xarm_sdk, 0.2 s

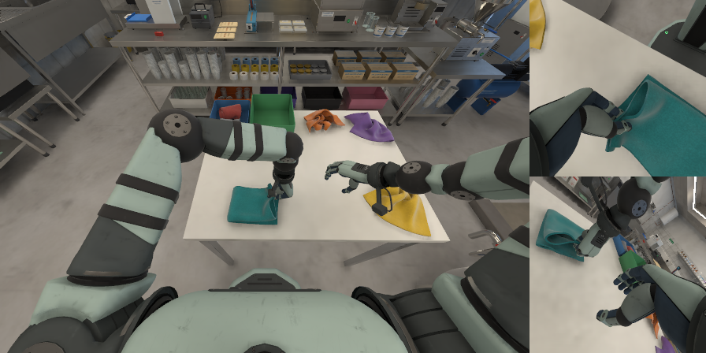R 412 -223 944, 13 12 -98, 70 69 18, 51, tips 13 7 104, 18 70 105, 3 71 105, -11 71 102. L 415 -30 848, 5 59 -81, 7 80 59, 2, tips 12 -28 106, 16 -42 105, 4 -43 105, -10 -39 103. Base. Head 0 56. Camera 125 -2 1411, 56 0 -83, 0 -100 0
right.set_servo_cartesian([411.8, -223.3, 944.4, 169.7, 0.3, 134.8])
right.set_gripper_position(534)
right.move_thumb(12.6, 7.4, 104.2)
right.move_index(17.9, 70.4, 105.2)
right.move_middle(3.3, 70.9, 105.1)
right.move_ring(-10.6, 71.2, 102.3)
left.set_servo_cartesian([414.7, -30.5, 847.7, 143.9, -0.2, 175.2])
left.set_gripper_position(19)
left.move_thumb(12.2, -28.0, 105.6)
left.move_index(16.3, -42.3, 105.5)
left.move_middle(4.1, -42.5, 105.3)
left.move_ring(-10.3, -38.6, 102.6)
base.move(0.0, 0.0, 0.0)
head.move(0.0, 56.0)

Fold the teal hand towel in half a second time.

right.set_servo_cartesian([412.0, -223.0, 944.4, 169.8, 0.3, 134.8])
right.move_thumb(12.6, 7.5, 104.2)
right.move_index(18.0, 71.2, 104.6)
right.move_middle(3.2, 71.1, 104.9)
right.move_ring(-10.6, 71.5, 102.1)
left.set_servo_cartesian([413.8, -37.0, 840.4, 141.3, -0.5, 175.2])
left.set_gripper_position(0)
left.move_thumb(15.2, -53.0, 95.9)
left.move_index(16.3, -28.0, 99.8)
left.move_middle(4.2, -35.8, 102.0)
left.move_ring(-10.2, -39.1, 102.4)
